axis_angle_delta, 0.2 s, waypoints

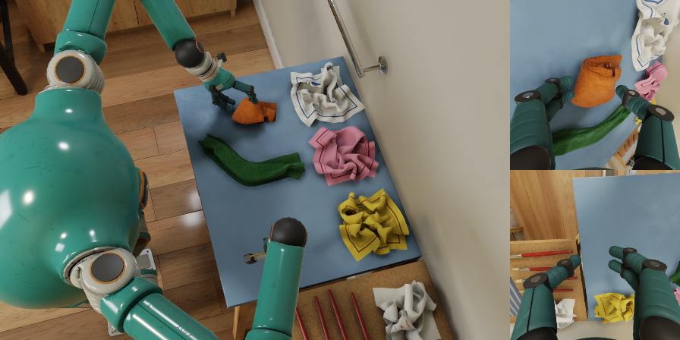R 429 -237 881, -1 0 -100, -1 100 0, 40, tips 0 -29 145, 12 28 147, -12 28 147. L 475 248 809, 53 -25 -81, 73 -36 58, 61, tips 0 40 145, 12 -39 147, -12 -38 147. Base. Camera 228 -532 2180, 15 38 -91, 96 -26 5

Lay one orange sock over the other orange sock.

right position: 0.0 0.0 0.0; gripper: 4.0; thumb: 0.0 -0.1 0.0; index: 0.0 0.1 0.0; middle: 0.0 0.0 0.0
left position: 0.1 -0.2 -0.7; rotation: -0.14 0.66 0.74 0.1; index: 0.0 0.0 0.0; middle: 0.0 -0.1 -0.1
base: 0.0 0.0 0.0
